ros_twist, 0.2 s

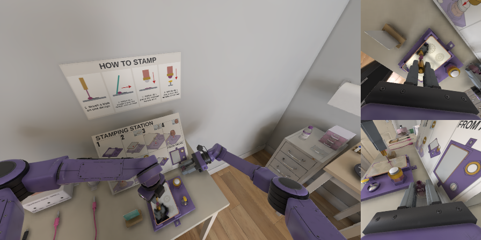R 541 -20 805, -26 89 -37, 96 28 0, 27. L 375 101 871, 0 0 -100, 84 -55 0, 17. Base. Camera 137 -1 1465, 78 -1 -62, -1 -100 0

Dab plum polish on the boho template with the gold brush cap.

right_twist: {linear: {x: 0.000, y: 0.000, z: 0.000}, angular: {x: 0.00, y: 0.00, z: 0.00}}
right_gripper: {position: 0.019}
left_twist: {linear: {x: -0.004, y: 0.000, z: 0.025}, angular: {x: 0.00, y: 0.00, z: 0.00}}
left_gripper: {position: 0.010}
cmd_vel: {linear: {x: 0.000, y: 0.000}, angular: {z: 0.00}}
